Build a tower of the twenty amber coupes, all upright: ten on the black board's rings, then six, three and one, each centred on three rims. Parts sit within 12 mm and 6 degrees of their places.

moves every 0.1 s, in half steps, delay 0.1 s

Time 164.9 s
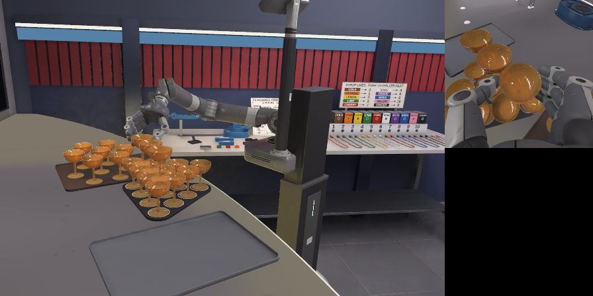C517 R430591579480557421403500525077t500451676i530546678m500552678r470546678e488588715

Rt500501500m500499500
R500500500499500498500t500499500i500501500m500501500r500501500
Rt500498500i500502500m500502500r500502500
Rt500496500i500504500m500503500r500504500
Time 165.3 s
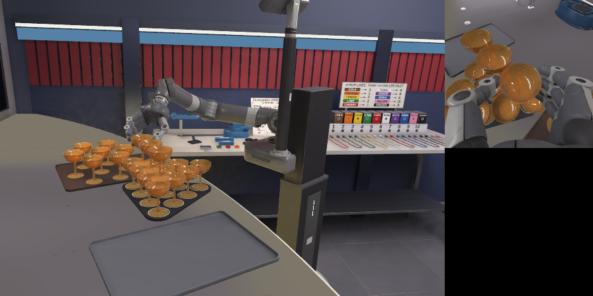C517 R430591579480557420403500525080t500450676i530547678m500553678r470546678e488588715

R500498500t500495500i500505500m500505500r500505500
R502496506t500490500i500511500m500509500r500511500
R505494514t500491500m500505500
R506486528m500501500
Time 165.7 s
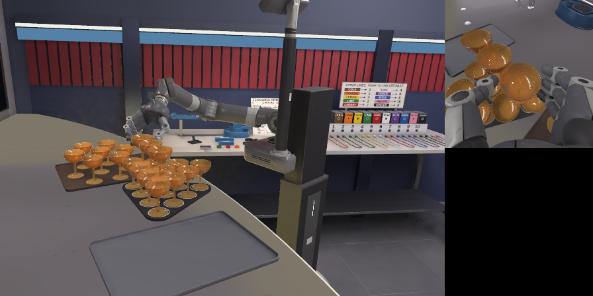C517 R430590580480557420403500525094t500443676i530556678m500560679r470556678e488588716

R508482544e513496527
R507484565502506499500e525500549
R507492582502514499500e535500566
R503502593500524500500
